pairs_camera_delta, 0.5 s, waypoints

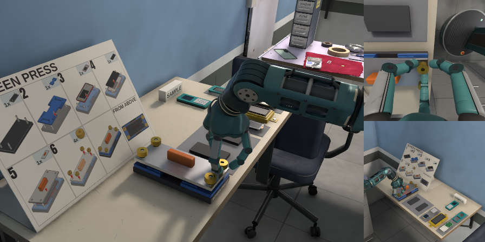R 96 98 829, -1 87 49, 49 43 -76, 26, tips 0 -24 152, 18 10 152, -17 10 151. Base. Camera 1392, 3 -87 -49

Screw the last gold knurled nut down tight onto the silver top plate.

position x=-1 y=-1 z=+0 rotation rx=+0.6 ry=-18.4 rz=-9.0 grip=-3 thumb thumb_x=+0 thumb_y=+2 thumb_z=-1 index index_x=+0 index_y=+0 index_z=-1 middle middle_x=+2 middle_y=-1 middle_z=-1
